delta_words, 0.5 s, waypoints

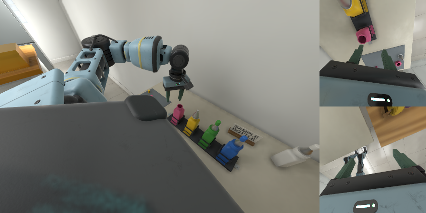R 413 309 -252, 1 100 0, 52 0 -85, 110. L 73 370 407, -1 100 0, -98 -1 -21, 54. Base. Head 58 47. Camera 560, 0 73 69, 100 0 0

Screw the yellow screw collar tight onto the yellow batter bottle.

R right 0 L left 142 down 87 away 97 ccw 7 B500500500
